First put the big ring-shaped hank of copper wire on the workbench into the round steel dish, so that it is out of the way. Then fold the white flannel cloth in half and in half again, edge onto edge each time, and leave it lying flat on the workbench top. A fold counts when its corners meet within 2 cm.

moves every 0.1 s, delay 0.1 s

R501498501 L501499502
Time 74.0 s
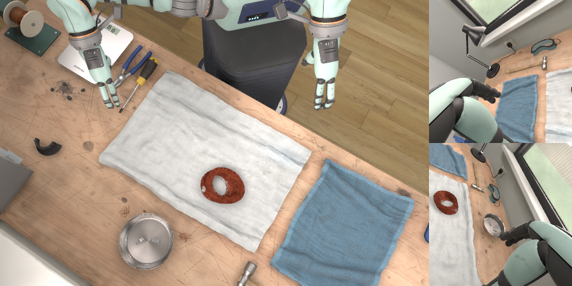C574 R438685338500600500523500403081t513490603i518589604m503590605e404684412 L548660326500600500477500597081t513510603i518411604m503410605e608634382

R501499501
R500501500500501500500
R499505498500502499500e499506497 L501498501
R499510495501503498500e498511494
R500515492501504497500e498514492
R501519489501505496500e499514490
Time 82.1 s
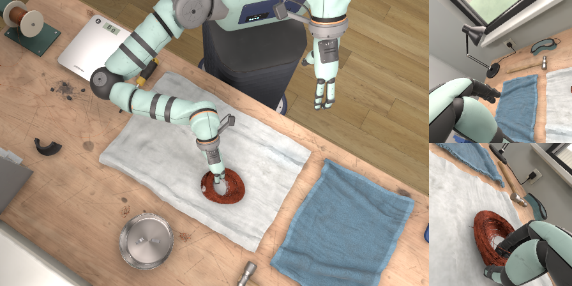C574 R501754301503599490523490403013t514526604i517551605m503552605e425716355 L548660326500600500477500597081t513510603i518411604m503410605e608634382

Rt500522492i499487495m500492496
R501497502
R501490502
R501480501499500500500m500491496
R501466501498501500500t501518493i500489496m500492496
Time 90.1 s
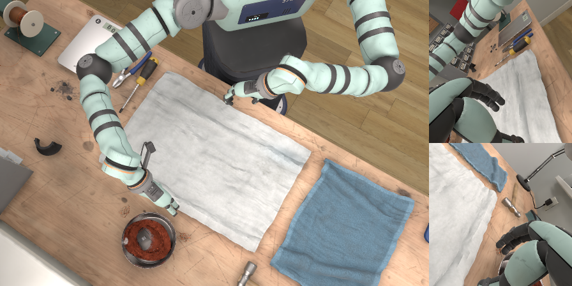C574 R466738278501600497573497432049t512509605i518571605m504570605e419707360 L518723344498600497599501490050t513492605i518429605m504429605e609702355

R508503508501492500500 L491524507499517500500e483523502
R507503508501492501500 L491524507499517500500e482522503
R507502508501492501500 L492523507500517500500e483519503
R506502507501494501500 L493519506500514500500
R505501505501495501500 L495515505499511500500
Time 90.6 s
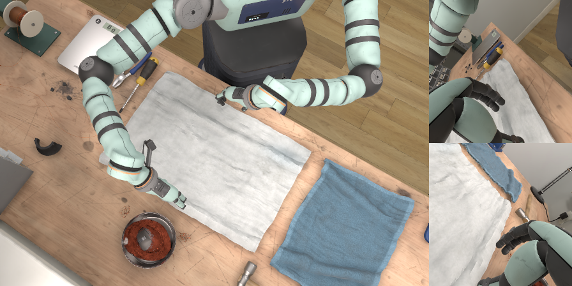C574 R470740281500600499583499444049t512509605i518571605m504570605e420708359 L512737347498600498591501458050t513492605i518429605m504429605e600714356

R503500504 L497509503499507499500
R502499503500498500500 L498505502500504500500
R502499503 L500501502500502500500
hold
R501498501
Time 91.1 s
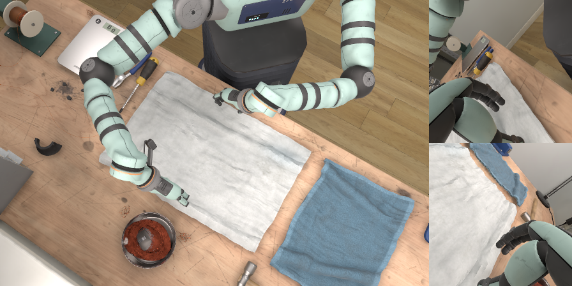C574 R471741283500600499585500448049t512509605i518571605m504570605e421709359 L511741348498600498586501449050t513492605i518429605m504429605e597717357

hold
R500498501
hold
L501498502
L501497502
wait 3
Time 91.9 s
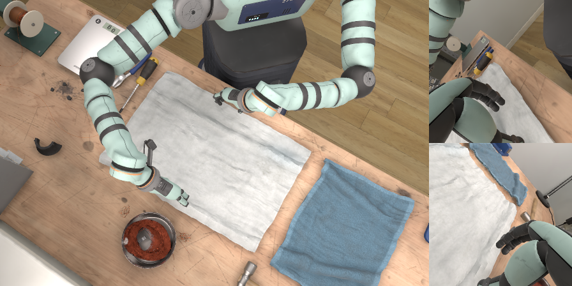C574 R471741283500600499585500447049t512509605i518571605m504570605e421709359 L511741348498600498586500449050t513492605i518429605m504429605e597716356

R500505501 L501506501
R500512501 L500513501
R500515501 L499517500
R500516501500500500500 L499518500
R500514501 L500515501
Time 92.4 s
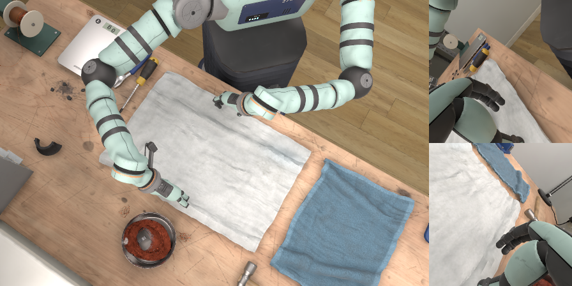C574 R471747282500600499585500447049t512509605i518571605m504570605e421712359 L510747348498600498586500449050t513492605i518429605m504429605e596720358

R500510501 L500511501499500501500
R500508501 L501509501
R501507501 L501508501
R501504501
hold
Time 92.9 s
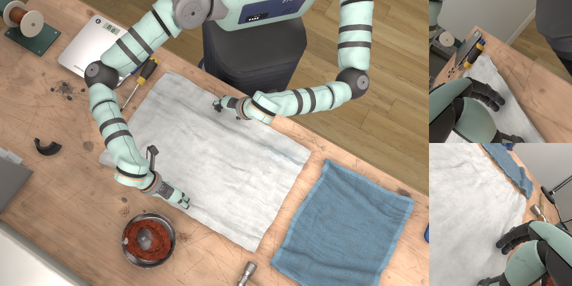C574 R471753282500600500585500447049t512509605i518571605m504570605e421715360 L510754347497600497586501449050t513492605i518429605m504429605e596725359

L501499501
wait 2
R501499502 L501499502
R501500502 L500500501
R500500501 L500501501
R500500501 L501501501
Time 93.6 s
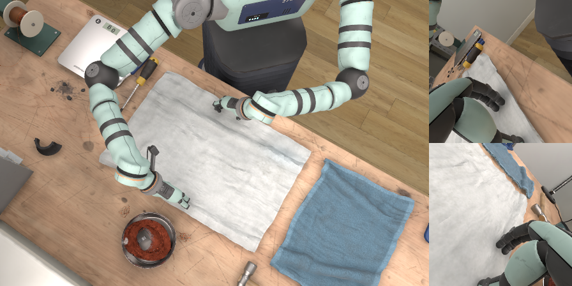C574 R471754282500600500585500447049t512509605i518571605m504570605e421716360 L510754347497600497586501449050t513492605i518429605m504429605e596725360

R501500501 L501501501
R501500501t501504500i500497500m500497500 L501501501t500497500i500503500m500503500
Rt501506500i500495500m500495500 Lt500495500i500505500m500505500
R500501501i500495500 Li500505500m500505500
Rt500504500i500495500m500495500 Lt500495500i500505500m500505500
